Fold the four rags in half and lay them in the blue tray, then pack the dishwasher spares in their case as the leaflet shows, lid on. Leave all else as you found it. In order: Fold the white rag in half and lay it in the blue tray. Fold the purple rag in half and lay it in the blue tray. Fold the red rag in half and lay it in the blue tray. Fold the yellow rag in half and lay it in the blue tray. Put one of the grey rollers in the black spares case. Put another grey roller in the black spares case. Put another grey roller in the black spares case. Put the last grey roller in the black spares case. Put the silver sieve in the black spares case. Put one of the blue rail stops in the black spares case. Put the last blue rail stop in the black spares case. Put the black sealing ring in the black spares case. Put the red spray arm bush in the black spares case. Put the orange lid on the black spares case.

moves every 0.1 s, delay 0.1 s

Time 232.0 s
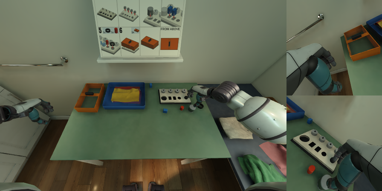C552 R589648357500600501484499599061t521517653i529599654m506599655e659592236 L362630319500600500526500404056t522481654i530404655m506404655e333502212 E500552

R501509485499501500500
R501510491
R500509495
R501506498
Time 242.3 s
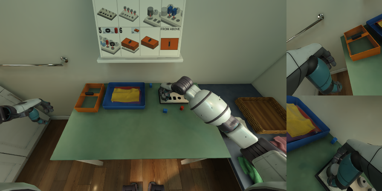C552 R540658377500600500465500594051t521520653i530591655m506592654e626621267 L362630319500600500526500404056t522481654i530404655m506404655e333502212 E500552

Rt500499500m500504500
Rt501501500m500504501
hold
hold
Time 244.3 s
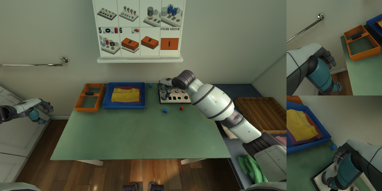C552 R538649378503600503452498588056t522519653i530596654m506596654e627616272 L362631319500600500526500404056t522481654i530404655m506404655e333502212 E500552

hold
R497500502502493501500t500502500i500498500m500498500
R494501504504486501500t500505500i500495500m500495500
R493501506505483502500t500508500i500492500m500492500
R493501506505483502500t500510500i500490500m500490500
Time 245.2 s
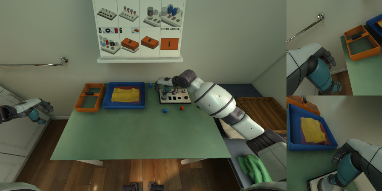C552 R533649382497599514424488563035t522529653i530585654m506585654e630611275 L362630319500600500526500404056t522481654i530404655m506404655e333502212 E500552

R492501508505483502500t500501500i500499500m500499500
R492502508505483503500i500501500
R492502509504483503500t500505499i500498500m500499500
R492503509504482502500t500501500i500500501m500501500
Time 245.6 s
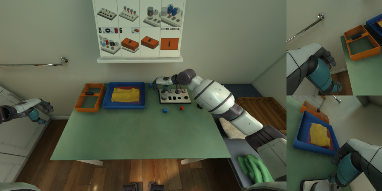C552 R529649386490598519411483542033t522530653i530584654m506584654e629610279 L362630319500600500526500404056t522481654i530404655m506404655e333502212 E500552

R491503510504482502500t500502500i500499500m500499500
R490503512504483502500t499499500i500501500m500501500
R489504514504483503500
R489504518504483503500
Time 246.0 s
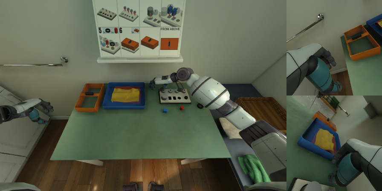C552 R525651390482596522404478517031t522532653i530583654m506584654e623610286 L362630319500600500526500404056t522481654i530404655m506404655e333502212 E500552

R489506520503484503500
R490506523502486502500
R491506525502489501500e474495527
R492505526502491500500
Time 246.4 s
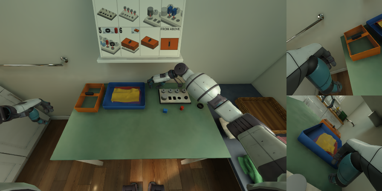C552 R520653398474594521404474495032t521532653i530584654m506584654e612610296 L362630319500600500526500404056t522481654i530404655m506404655e333502212 E500552

R494504523501494500500
R496504519500496500500
R497503517500498499500
R498502514501498499500
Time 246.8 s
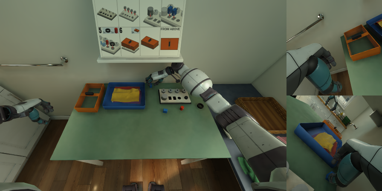C552 R518655407471594519404474487032t521532653i530584654m506584654e603608304 L362631319500600500526500404056t522481654i530404655m506404655e333502212 E500552

R499502511
R499502507
R499500504
hold
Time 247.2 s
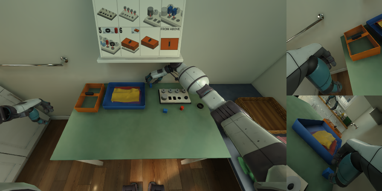C552 R517655412472594519405474485032t521532653i530584654m506584654e600607307 L362631319500600500526500404056t522481654i530404655m506404655e333502212 E500552

hold
hold
R500502500500500499500
R500504500500500497500
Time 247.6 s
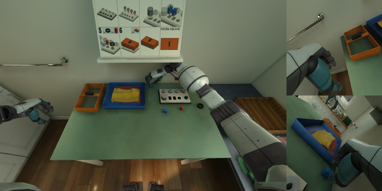C552 R517655412472594520404475485032t521532653i530584654m506584654e600607307 L362630319500600500526500404056t522481654i530404655m506404655e333502212 E500552

R499505500499500496500
R498506500499501495500
R498507500500501495500
R499508499500501495500
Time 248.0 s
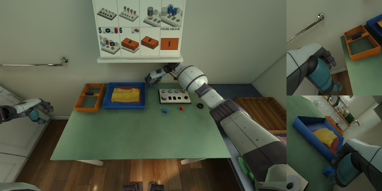C552 R517658412479596519403481486032t521532653i530584654m506584654e599606308 L362630319500600500526500404056t522481654i530404655m506404655e333502212 E500552

R499507499500500495500
R499507500500500495500
R499506500500501495500
R499505500500501496500
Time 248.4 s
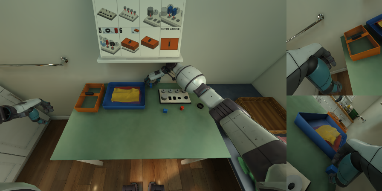C552 R517661412486597519402488487032t521532653i530584654m506584654e598605309 L362630319500600500526500404056t522481654i530404655m506404655e333502212 E500552

R499503500501501497500
R499503500501500498500
R500502499500500499500
hold
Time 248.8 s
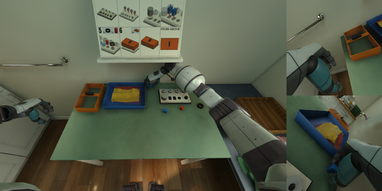C552 R517662412489597520401491487031t521532653i530584654m506584654e598605309 L362630319500600500526500404056t522481654i530404655m506404655e333502212 E500552

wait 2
R498500500t500502500i500497500m500497500
R497500500t500504500i500495500m500496500
R496500500m500496500
R497500500t500503500i500495500m500496500
